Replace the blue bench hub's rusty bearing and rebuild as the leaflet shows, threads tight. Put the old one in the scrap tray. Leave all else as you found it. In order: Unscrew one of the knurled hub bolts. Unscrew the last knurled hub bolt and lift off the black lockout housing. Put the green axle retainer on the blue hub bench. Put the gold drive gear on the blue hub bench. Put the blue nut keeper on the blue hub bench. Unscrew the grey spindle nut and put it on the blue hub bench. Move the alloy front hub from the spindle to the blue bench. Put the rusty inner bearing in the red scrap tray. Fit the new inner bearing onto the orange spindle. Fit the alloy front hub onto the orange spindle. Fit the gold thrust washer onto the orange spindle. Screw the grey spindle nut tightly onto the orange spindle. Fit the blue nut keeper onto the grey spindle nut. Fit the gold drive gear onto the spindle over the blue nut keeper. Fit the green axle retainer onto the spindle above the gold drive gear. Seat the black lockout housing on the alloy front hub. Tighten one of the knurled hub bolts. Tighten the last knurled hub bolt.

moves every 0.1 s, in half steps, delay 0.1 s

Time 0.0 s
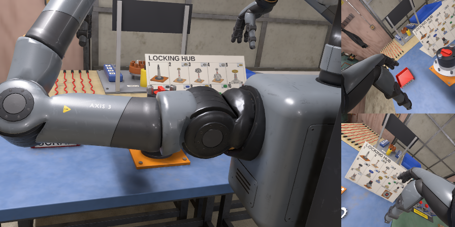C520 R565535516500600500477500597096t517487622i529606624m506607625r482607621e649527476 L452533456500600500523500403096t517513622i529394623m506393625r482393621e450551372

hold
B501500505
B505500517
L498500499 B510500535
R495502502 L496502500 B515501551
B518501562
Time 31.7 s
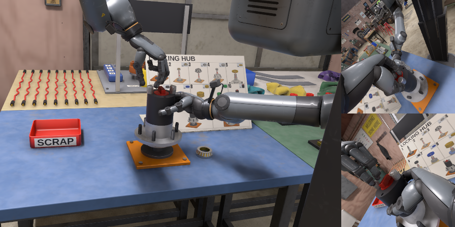C520 R503585486405526484484500599077t517501624i528594625m506595624r483594621e619547416 L493566482500600501402500518025t517474624i525433625m506433625r487459566e458464420

Rt503542495i499475500r500493500 L503502503499610502500
L503502503499610502500
L505502504499610502500
L506502502499610502500
L504502501499610502500e550494534
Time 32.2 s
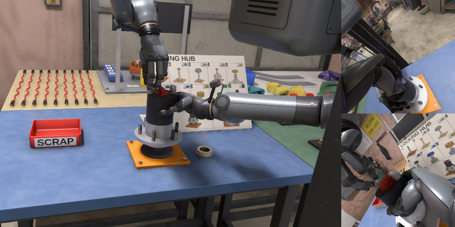C520 R503585486405526484484500599077t517500624i528594625m506595624r483593621e619547416 L493566482500600500466500594025t517474624i525433625m506433625r487459566e474471436

L503500503499610502500
L504502501500610500500
L504502501502610501500
L504502501502610501500
L504500501499608502500
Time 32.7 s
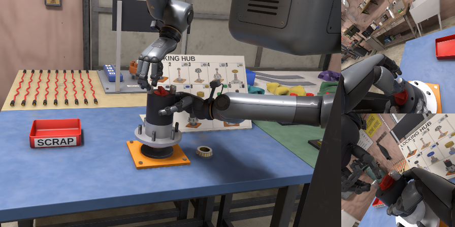C520 R503585486405526484484500599077t517500624i528594625m506595624r483593621e619547416 L494567482500600500565500576025t517474624i525432625m506433625r487459566e484463442

L503500500499608502500
L502502501500608500500
Ri499475500m500487500r499493501 L502502501500608500500e509446486
L501500498502608501500
L501500498502606501500
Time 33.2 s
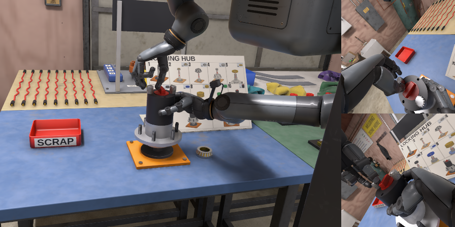C520 R503585486405526484484500599077t517501624i528594625m506595624r483593621e619547416 L494567483500600499598500482025t517474624i525433625m506433625r487459566e487449440

Ri499475500r499494500 L501502498500598500500
Ri499475499r499494500 L500502500500584500500e468482473
Ri499475499r499494500 L500500500500550500500
Ri499475499r499493500 L499500502
Ri499476500r499493501
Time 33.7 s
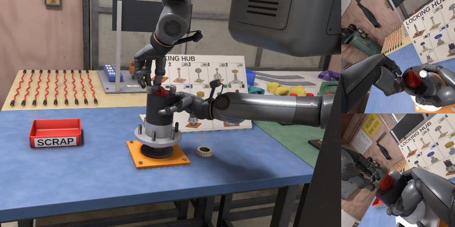C520 R503585486405526485484500599077t517501624i528594625m506595625r483593621e619547416 L494568482500600499562499422025t517474624i525432625m506433625r487459566e483441434

Ri499476500r499493501
Ri499476500r499493501 Lt500496500i500504500m500503500
Ri499475499r499494500 Lt500494500i499506500m500505500
Ri499475499r499494500 L499500502500498500500t500494500m500505500
Ri499475499r499494500 L499500502500492500500t500495500i500505500m500505500
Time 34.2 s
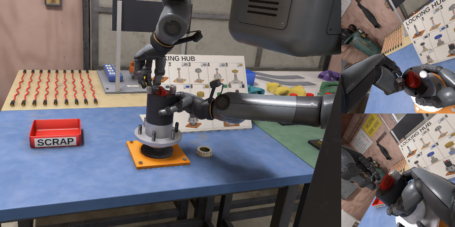C520 R503585486405526484484500599077t517501624i528594625m506595625r483593621e619547416 L494568482500600499563499422017t517470624i525437625m506436625r487459566e483441434

Ri499476500r499494500 L500500500500484500500t500492497i500504498m500504498r500500499
Ri499476500r499493500 L502500501500456500500t501484494i499507497m500506497r500500497
Ri499476500r499493500 L500500503500426500500t502481493i499508496m500506496
Ri499475499r499493501 L497500503500406500500i499509497m500506497r500500497
Ri499475499r499493501 L497498503500396500500t504477491i499511496m500509496r500500497
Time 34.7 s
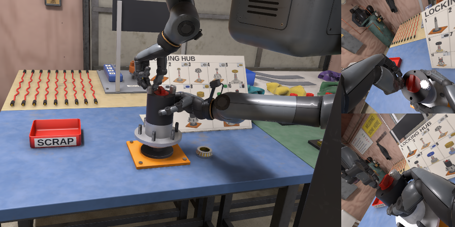C520 R503585486405526484484500599077t517501624i528594625m506595625r483593621e619547416 L494568482500600500589499455011t516467623i525439624m506440623r487459564e484444436

Ri499475499r499493501 L499498502500392500500t504475490i499512496
Ri499475500r499494500 L499498502500390500500t504474490m500509496r500500497
Ri499476500r499494500 L499498502500390500500t504475490r500500497
Ri499476500r499494500 L497498500500390500500t504477491
Ri499475499r499494500 L497498500500390500500t504479492i499511496m500509496r500499497
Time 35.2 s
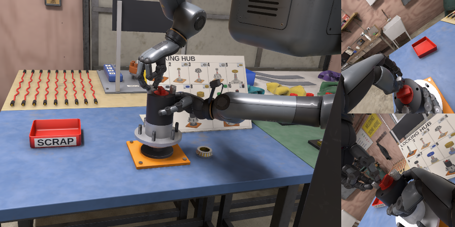C520 R503585486405526484484500599077t517501624i528594625m506595625r483593621e619547416 L494568483500600500584500554010t516466623i525439624m506440623r487459559e484459441

Ri499475499r499493500 L497498500500390500500t504480493m500508497
Ri499476499r499493500 L497498500500390500500t504481493i499510497m500507497
Ri499476500r499493501 L497500500500392500500t504482494r500499499
Ri499476500r499493501 L498500499501392498500e461530475
Ri499476500r499493501 L498500499501390498500t504483495i499510497m500506498
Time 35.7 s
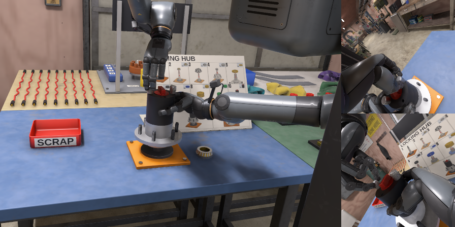C520 R503585486405526484484500599077t517500624i528593625m506595625r483593621e619547416 L494568483500600499496501600010t517467623i525439624m506440623r487458557e479473439

Ri499476499r499494500 L498500499500390500500t503484495i499509497
Ri499476499r499494500 L498500499500390500500m500505498
Ri499476499r499494500 L498500499501390498500t503485495
Ri499476500r499494500 L498500499503390500500t503487496i499508498m500504498e433484428
Ri499476500r499493500 L498500499502390501500
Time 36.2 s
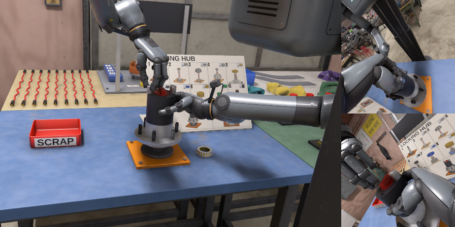C520 R503585486405526484484500599077t517500624i528593625m506595625r483593621e619548416 L494568482500600499412500547011t517467623i525439624m506440624r486457556e463477427

Ri499476500r499493501 L500500500500390500500
Ri499475500r499493501 L500500500501390498500t502488496i499508497
Ri499475500r499493501 L500500500503390500500
Ri499475499r499494500 L501500498502390501500
Ri499475499r499494500 L504500501502392501500t502487496
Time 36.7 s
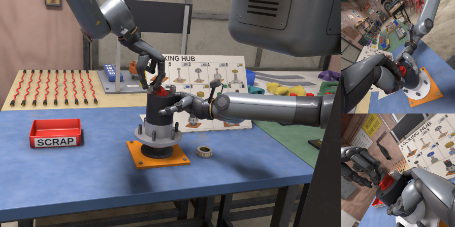C520 R503585486405526484484500599077t517501624i528594625m506595625r483594621e619548416 L494568482500600499415499447011t517467623i525439624m506440624r486457556e450470406

Ri499475499r499494500 L505500504501392498500t502485495i499510497m500505498
Ri499475500r499493500 L506498505501390498500t502483494m500506498e538414548
Ri499475500r499493501 L505498507503390500500t503481494i499510497e543436557
Ri499475500r499493501 L500498506502392501500e528484544
Ri499475499r499493501 L499500502500392503500t504482494e502536523
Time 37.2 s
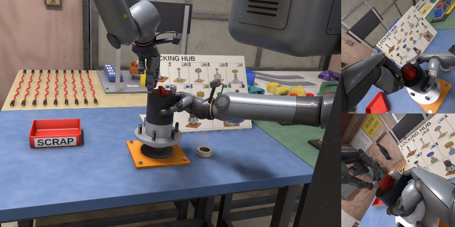C520 R503585486405526484484500599077t517501624i528594625m506595625r483594621e619547416 L495567483502600501503501400011t516468623i525440624m506441624r486457556e455453411

Ri499475499m500486499r499494500 L498500499497390503500e498566524
Ri499475500r499494500 L498500499497390500500t503484495i499507498m500503499
Ri499475500r499494500 L500500503499392502500t502485496e532544558
Ri499475500r499493500 L502500504499402502500t502486496
Ri499475499r499493501 L503500503499416502500i499507498m500502499e535534545
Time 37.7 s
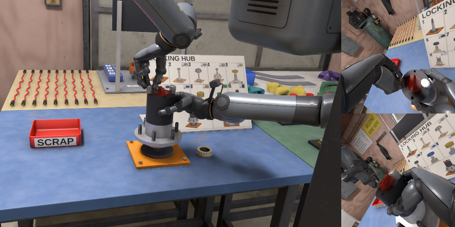C520 R503585485405526484484500599077t517501624i528594625m506595625r483594621e619547416 L494567482501600500582499443011t517468624i525440625m506441624r486457556e459465421

Ri499475499r499493501 L502500501499450502500t502488496i499506498
Ri499475499r499493501 L500500503499484502500t502489497m500502499
Ri499475500r499494500 L499500502500498500500t502491497i500505498m500501499
Ri499475500r499494500 Lt502491498
Ri499475500r499494500 Lt502493498i500504499
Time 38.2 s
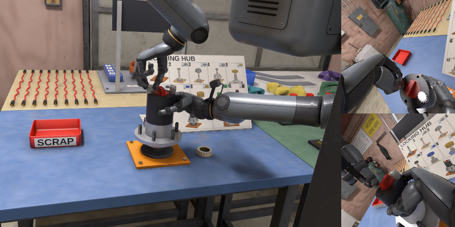C520 R503585486405526484484500599077t517501624i528594625m506595625r483594621e619547416 L494567482500600500598500480012t517468624i525439624m506440624r486457556e463469426

Ri499475499r499494500 Lt500497500i500501500m500501500
Ri499475499r499493500 L500496503500502500500t500501500i500499500m500500501
Ri499475499r499493501 L502492501500506500500t500501500i500499500m500499500
Ri499475500r499493501 L502488501500514500500t500501500i500498500m500498500
Ri499476500r499493501 L500490500500542500500t500502499i500497500m500497499
Ri499476500r499494500 L500496500500574500500t500505500i501494500m500495500r500501502e474470463
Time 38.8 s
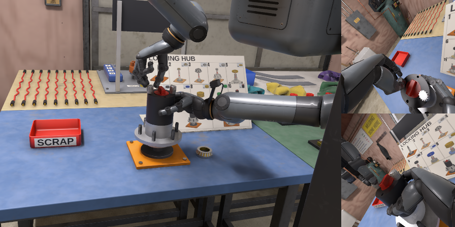C520 R503585486405526484484500599077t517501624i528594625m506595625r483593621e619547416 L494566483500600500596500470015t517470624i525438625m506438624r486457556e462468425

Ri499476499r499494500 L501500498500596500500t500504500m500495500r500501505e467464449
Ri499475499r499494500 L500498497500606500500i500497500m500496501r500501505e463464438
Ri499475499r499494500 L500500497501608498500r500501505e458482426
Ri499476500r499493500 L501502498501610498500r500501505
Ri499476500r499493501 L498502499500610500500r500501505
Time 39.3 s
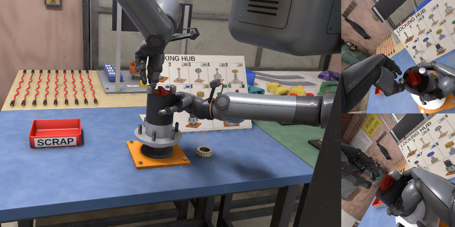C520 R503585486405526484484500599077t517501624i528594625m506595625r483593621e619547416 L494565482500600500533500406025t517474624i525432625m506433625r487459562e453460411

Ri499476500r499493501 L498500499500610500500
Ri499475499r499493501 L500500500498610499500
Ri499475499r499494500 L499500502498610499500
Ri499475499r499494500 L499500502500610497500e509508526
Rt504542495i499476500r499494500 L499498502500610497500
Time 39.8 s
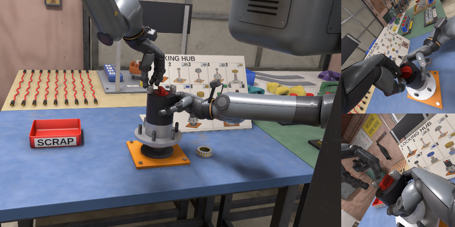C520 R503585486405526484484500599077t517501624i528594625m506595625r483594621e619547416 L494566482499600500443499418025t517474624i525432625m506433625r487460567e451457405

Ri499476500r499494500 L499500502498610499500
Ri499476500r499493501 L500500503500610500500
Ri499475499r499493501 L502500501499610502500
Ri499475499r499493501 L503500503497610500500e546546570
Ri499475499r499494500 L502500504497610500500
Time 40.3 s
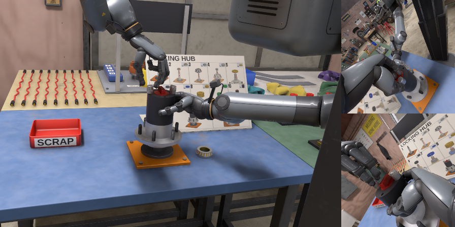C520 R503585486405526484484500599077t517501624i528594625m506595625r483593621e619547416 L494566482500600501402500518025t517474624i525432625m506433625r487460567e459463420

Ri499476500r499494500 L502502501499610502500
Ri499476500r499494500 L503500503500610500500
Ri499476500r499494500 L505500504499610502500
Ri499476499r499494500 L505502504499610502500e553506539
Ri499476499r499494500 L504502501499610502500
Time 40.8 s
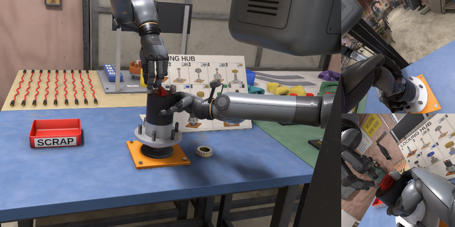C520 R503585486405526484484500599077t517501624i528594625m506595625r483593621e619547416 L493566482500600500466500594025t517474624i525432625m506433625r487460567e474470436

Ri499476499r499493501 L504502501499610502500
Ri499476500r499493501 L504502501500610503500
Ri499476500r499493501 L504502501502610501500
Ri499476500r499494500 L504500501500610500500e527442505
Ri499476500r498494500 L502500501499610502500
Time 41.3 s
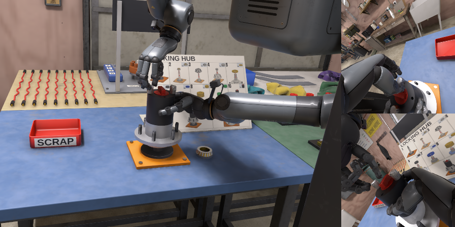C520 R503585486405526484484500599077t517501624i528594625m506595625r483593621e619547416 L494567483500600500556500583025t517474624i525432625m506433625r487460567e484463442

Ri499476500r498494500 L502502501499608502500
Ri499476499r499494500 L503502500500608500500
Ri499476499r499493500 L501500498500608500500
Ri499476499r499493501 L501500498502608501500e509446484
Ri499476500r499493501 L500502500502606501500
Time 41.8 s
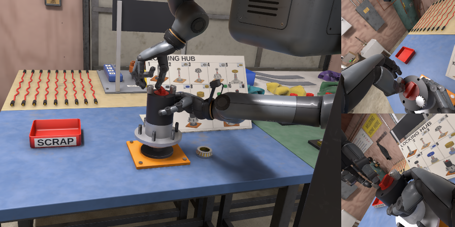C520 R503585486405526484484500599077t517500624i528593625m506595625r483593621e619547416 L494567483500600499600500492025t517474624i525432625m506433625r487460567e487448440

Ri499476500r499493501 L500502500500598500500e475470474
Ri499476500r498494500 L500500500500584500500
Rt503542495i499476500r498494500 L500500500500550500500
Ri499476500r498494500 L500500500500516500500
Ri499476500r498494500
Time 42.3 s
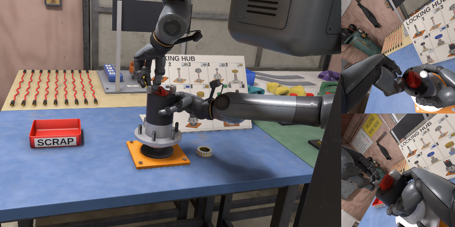C520 R503585486405526484484499599077t517501624i528594625m506595625r483593621e619547416 L494567482500600499562499422025t517474624i525432625m506433625r487460567e484440434

Ri499475499r499493501
Ri499476499r499493501 Lt500496500i500503500m500503500
Ri499476499r499493501 Lt500494500i500505500m500505500
Ri499476500r498494500 L500500500502498501500m500505500
Ri499476500r498494500 L502500501500492500500t500495500i500505500m500505500
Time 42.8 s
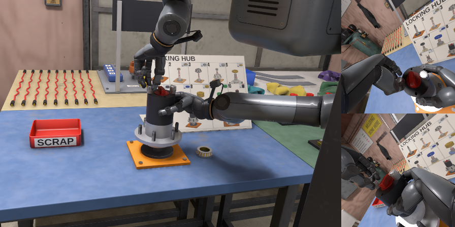C520 R503585486405526484484500599077t517501624i528594625m506595625r483593621e619547416 L494567482500600499563500422018t517471624i525436625m506436625r487460567e484440434

Ri499476500r498494500 L502498501500482500500t501496498i500501499m500501499
Ri499476500r498494500 L499498502500456500500t502487496i500505498m500505497r500500498
Ri499476500r498494500 L500500503500428500500t502481493i499508497m500507496r500500497
Ri499475500r498493501 L500500503500406500500t503477492i499510497m500509496
Ri499475499r498493501 L500498503500394500500t504472488i499513495m500511495r500500497
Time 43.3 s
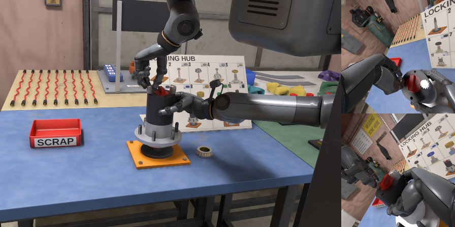C520 R503585486405526484484500599077t517501624i528594625m506595625r483594621e619547416 L494567482500600500589500455011t516467623i525439624m506440623r487460564e485443437

Ri499475499r498493501 L499498502500390500500t505472488r500500497
Ri499475499r498494500 L499498502500390500500i499514495m500512495
Ri499476500r498494500 L499498502500390500500t505474489r500500497
Ri500476500r498494500 L497498500500390500500t505475490i499512496m500511495
Ri500476500r498494500 L497500500500390500500t504477491m500510496r500500497
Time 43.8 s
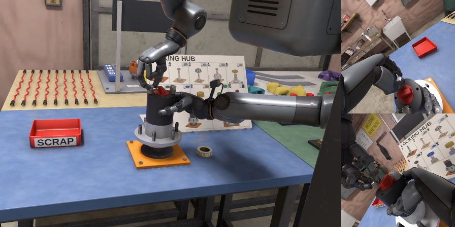C520 R503585486405526484484500599077t517501624i528594625m506595625r483593621e619547416 L494567483500600500584500554010t516466623i525439624m506440623r487460560e485458441

Ri500476499r498493501 L497500500501390498500t504479492i499510496m500509496r500499498
Ri500476499r498493501 L498500499501390498500t504481493i499510497m500508497r500499498
Ri500476500r498493501 L498500499500390500500t504482494i499509497m500507497
Ri500476500r498494500 L498500499500390500500t503483494r500499499
Ri500476500r498494500 L498500499501390498500i499509497e450522466
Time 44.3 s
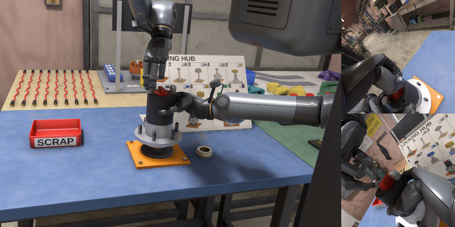C520 R503585486405526484484500599077t517500624i528593625m506594625r483593621e619547416 L494567483499600499496501600010t516466623i525439624m506440623r487459557e479472440

Ri500476500r498494500 L498500499501390498500t503484495r500499499
Ri500476500r498494500 L498500499500390500500t503483494r500499499
Ri500476500r498494500 L498500499500390500500
Ri500476499r498493501 L500500497501390498500e433486428
Ri500476499r498493501 L501500498503390500500
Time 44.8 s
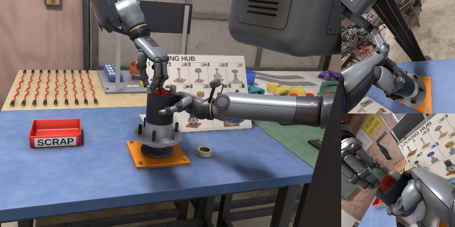C520 R503585486405526484484500599077t517501624i528594625m506595625r483593621e619547416 L494567482500600499412500547010t516467623i525439624m506440623r486457556e464476427

Ri500476500r498493501 L501500498502390501500
Ri500476500r498494500 L501500498501390498500
Ri500476500r498494500 L501500498501390498500
Ri500476500r498494500 L503500500502390501500
Ri500476500r498494500 L504500501502390501500
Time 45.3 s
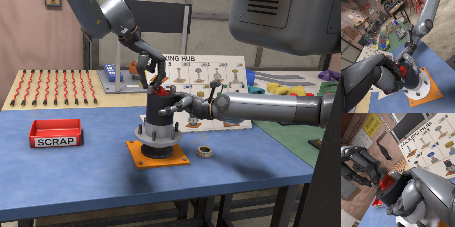C520 R503585486405526484484500599077t517501624i528594625m506595625r483594621e619547416 L494567482500600499410500456010t516467623i525439624m506440623r486457556e450470406

Ri500475500r498493501 L506500502501390498500t503482494m500507497
Ri500475500r498493501 L506498505501392498500t503481494i499509497e536422544
Ri500475499r498493501 L505496507503392500500e538444551
Ri500475499r498494500 L502496504502390501500e522490536
Ri500475500r498494500 L500496500500390503500e502540523
